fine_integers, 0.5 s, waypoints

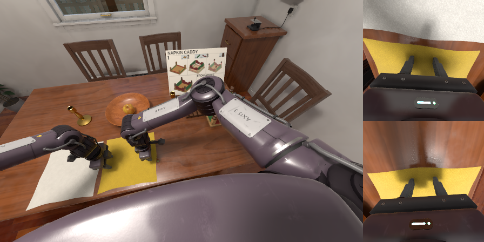R 376 114 13, 0 0 -100, -100 0 0, 49. L 379 324 13, 0 0 -100, 100 0 0, 50. Base. Head -12 56. Camera 124 -12 670, 55 -12 -83, -21 -98 0
37589,11384,1337,22182,-22236,34,4907,37869,32410,1319,22244,22168,34,4966,0,0,0,-2078,9763

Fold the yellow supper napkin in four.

37589,11384,1137,22247,-22253,27,4508,37845,32428,1094,22244,22232,-211,4467,0,-18,7,-2086,9762
